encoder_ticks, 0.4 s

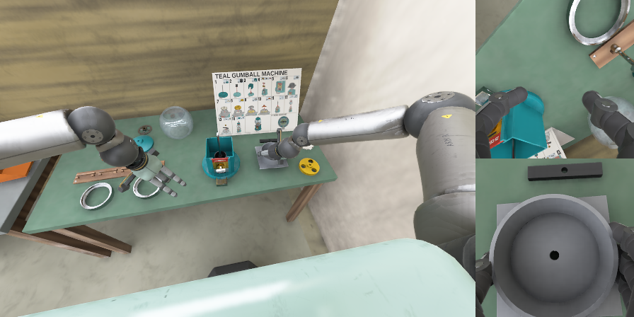R joints 86 45 -124 98 -31 -34 -133, 627 -271 57, 56 -4 -83, -7 -100 0, 107, tips 0 -64 145, 23 57 147, 0 61 147, -23 64 147. L joints 92 50 -100 122 -74 -22 24, 513 209 188, 34 -2 -94, 68 70 23, 55, tips 0 38 145, 23 -103 129, 0 -35 146, -23 -102 129. Torso joints 728. Base. Camera 127 -13 727, 59 -10 -80, -17 -99 0
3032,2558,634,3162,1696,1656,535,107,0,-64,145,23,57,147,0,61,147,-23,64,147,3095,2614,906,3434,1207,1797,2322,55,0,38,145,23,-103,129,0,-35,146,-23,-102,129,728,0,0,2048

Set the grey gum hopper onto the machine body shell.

3123,2582,690,3248,1539,1671,620,93,0,-34,146,23,41,148,0,46,148,-23,44,149,3095,2614,906,3435,1207,1797,2322,55,0,37,145,23,-102,130,0,-35,146,-23,-102,129,728,0,0,2048
